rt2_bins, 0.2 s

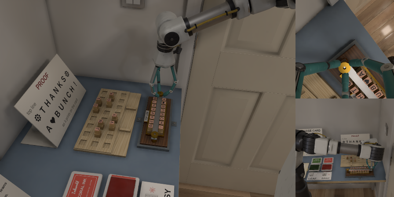R 467 -468 57, 0 0 -100, -69 73 0, 20, tips 0 -16 199, 15 8 199, -13 9 199. Base. Camera 138 265 691, 36 -68 -64, -86 -50 5

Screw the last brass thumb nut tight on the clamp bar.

0 128 128 128 127 128 45 248 128 128 128 128 128 128 128 128 128 128 128 128
